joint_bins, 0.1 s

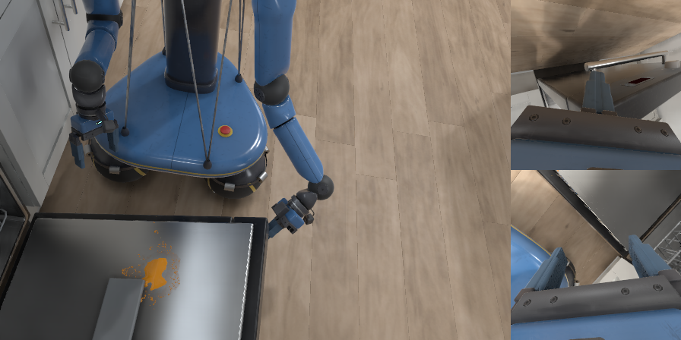R joints -10 -24 136 0 -92 135, 347 -169 431, 34 6 -94, 78 -58 24, 94. L joints 47 3 57 60 -79 -149, 419 304 233, 57 -64 -52, 82 38 43, 0. Torso joints 238. Camera 1026 179 1491, -55 5 -83, -10 99 13

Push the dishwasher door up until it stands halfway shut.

128 128 128 128 128 128 255 126 122 145 127 122 137 0 128
